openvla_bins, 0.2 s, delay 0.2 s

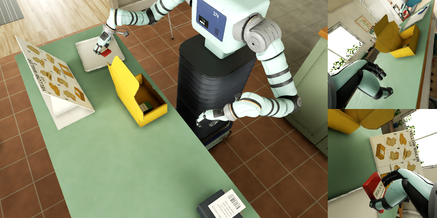R -333 -322 1225, -30 33 90, -61 66 -45, 47, tips 13 9 105, 17 69 105, 3 69 105. L 169 60 918, -20 55 81, 98 12 16, 31, tips 13 -17 104, 18 -61 106, 3 -61 105. Base. Camera 1775, -1 -56 -83

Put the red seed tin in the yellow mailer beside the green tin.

158 151 112 127 105 94 102 128 128 128 128 128 128 128 128 128 128 128 128 128 128 128 98 128 128 128 128 128 128 128 128 128 128 128 128
